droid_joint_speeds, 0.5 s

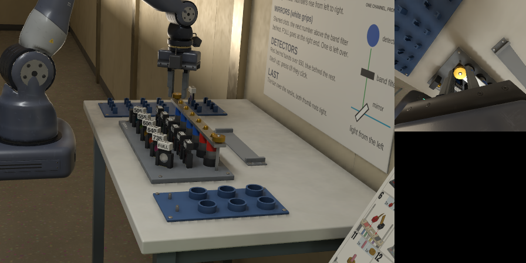R joints -15 29 93 0 58 135, 467 108 99, 0 0 -100, 86 -51 0, 27. Torso joints 484. Base. Camera 37 -1519 505, 28 91 -29, 96 -27 6

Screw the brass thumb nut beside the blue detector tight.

[0.00, 0.00, 0.00, -0.01, 0.00, 1.10, 1.00, 0.000, 0.000, 0.000, 0.000]
